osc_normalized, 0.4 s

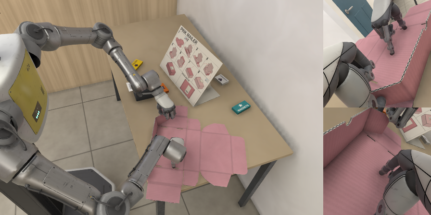R 627 -37 814, 2 1 -100, 28 96 1, 74, tips 9 -11 133, 16 111 135, 7 47 80, -11 43 72. L 620 152 852, 10 -15 -98, -56 81 -18, 11, tips 14 -19 122, 22 -45 69, 7 -47 80, -11 -43 72. Base. Camera 483 -653 1884, 9 65 -75, 99 -13 0

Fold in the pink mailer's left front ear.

[0.003, -0.003, -0.002, 0.000, 0.000, 0.000, -0.13, 0.000, 0.006, -0.001, 0.000, 0.000, 0.000, 0.000, 0.000, 0.000, 0.000, 0.000, 0.000, -0.115, -0.280, 0.046, 0.010, -0.002, -0.546, 0.80, 0.000, 0.000, 0.000, 0.000, 0.000, 0.000, 0.000, 0.000, 0.000, 0.000, 0.000, 0.000, -0.001, 0.000, 0.002]
